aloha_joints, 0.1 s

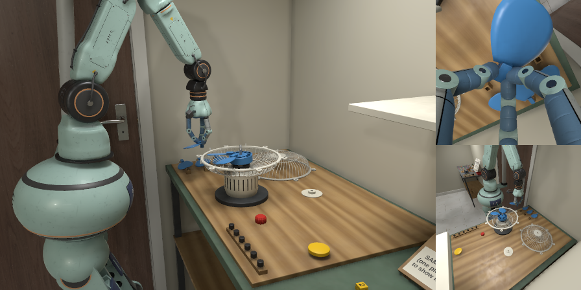R joints -16 17 126 1 32 -99, 361 113 164, -1 3 -100, -41 91 3, 5, tips 0 -20 146, 5 3 146, -5 3 145. Torso joints 307. Base. Camera 18 -1115 494, 31 91 -27, 94 -33 -3
[-0.275, 0.291, 2.197, 0.017, 0.561, -1.734, 0.04, 0.000, -0.020, 0.146, 0.005, 0.003, 0.146, -0.005, 0.003, 0.145, 0.307, 0.000, 0.000, 0.000]

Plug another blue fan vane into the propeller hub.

[-0.185, 0.246, 2.148, 0.033, 0.659, -1.398, 0.05, 0.000, -0.005, 0.140, -0.014, -0.008, 0.131, 0.012, -0.007, 0.133, 0.307, 0.000, 0.000, 0.000]
